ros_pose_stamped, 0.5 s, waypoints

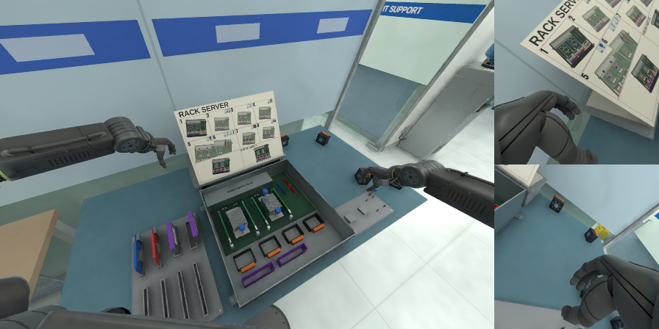R 562 -427 117, 0 1 -100, 99 11 0, 30, tips 12 18 104, 20 61 105, 6 61 105, -9 33 55, -18 33 50. L 546 330 217, 0 0 -100, -100 -1 0, 58, tips 13 -4 105, 20 -75 105, 6 -74 105, -8 -34 56, -18 -33 50. Base. Camera 134 6 638, 69 6 -72, 8 -100 0
right_pose: {position: {x: 0.5616, y: -0.4265, z: 0.1166}, orientation: {x: -0.666, y: -0.746, z: 0.000, w: 0.003}}
right_gripper: {position: 0.0304}
right_thumb: {thumb_x: 0.0120, thumb_y: 0.0177, thumb_z: 0.1040}
right_index: {index_x: 0.0202, index_y: 0.0607, index_z: 0.1051}
right_middle: {middle_x: 0.0056, middle_y: 0.0608, middle_z: 0.1054}
right_ring: {ring_x: -0.0087, ring_y: 0.0334, ring_z: 0.0552}
right_little: {little_x: -0.0180, little_y: 0.0329, little_z: 0.0498}
left_pose: {position: {x: 0.5455, y: 0.3300, z: 0.2166}, orientation: {x: -0.709, y: 0.705, z: -0.002, w: 0.001}}
left_gripper: {position: 0.0576}
left_thumb: {thumb_x: 0.0126, thumb_y: -0.0041, thumb_z: 0.1046}
left_index: {index_x: 0.0201, index_y: -0.0747, index_z: 0.1054}
left_middle: {middle_x: 0.0056, middle_y: -0.0740, middle_z: 0.1047}
left_ring: {ring_x: -0.0080, ring_y: -0.0336, ring_z: 0.0556}
left_little: {little_x: -0.0182, little_y: -0.0330, little_z: 0.0498}
base: {forward: 0.0000, left: 0.0000, turn_left: 0.000}

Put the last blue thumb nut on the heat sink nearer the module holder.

right_pose: {position: {x: 0.5965, y: -0.5142, z: 0.0872}, orientation: {x: -0.704, y: -0.710, z: -0.001, w: 0.001}}
right_gripper: {position: 0.0306}
right_thumb: {thumb_x: 0.0122, thumb_y: 0.0177, thumb_z: 0.1040}
right_index: {index_x: 0.0203, index_y: 0.0606, index_z: 0.1053}
right_ring: {ring_x: -0.0088, ring_y: 0.0335, ring_z: 0.0550}
right_little: {little_x: -0.0178, little_y: 0.0328, little_z: 0.0494}
left_pose: {position: {x: 0.5457, y: 0.3297, z: 0.2165}, orientation: {x: -0.709, y: 0.705, z: -0.003, w: 0.000}}
left_gripper: {position: 0.0579}
left_thumb: {thumb_x: 0.0127, thumb_y: -0.0045, thumb_z: 0.1046}
left_index: {index_x: 0.0201, index_y: -0.0748, index_z: 0.1054}
left_middle: {middle_x: 0.0055, middle_y: -0.0742, middle_z: 0.1047}
left_ring: {ring_x: -0.0080, ring_y: -0.0336, ring_z: 0.0557}
left_little: {little_x: -0.0181, little_y: -0.0330, little_z: 0.0499}
